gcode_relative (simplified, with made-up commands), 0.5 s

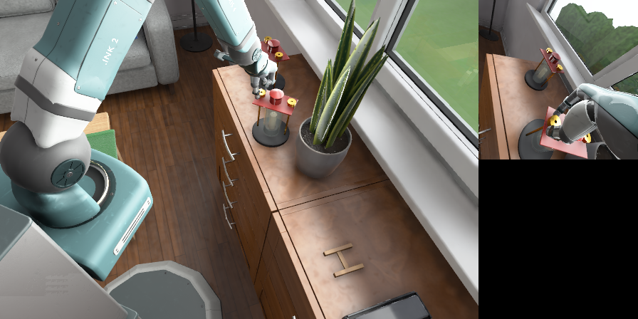R 620 -166 164, -2 0 -100, 95 -32 -2, 10, tips 14 29 125, 16 64 126, 7 43 70. Base. Camera -90 -354 810, 56 19 -80, 37 -93 3

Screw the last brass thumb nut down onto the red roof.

G91 G1 X0.4 Y-0.6 Z-0.6 A0.0 B0.0 C0.0 S13.1
M100 (thumb) -13.8 -0.5 0.1
M100 (index) 13.7 0.9 0.1
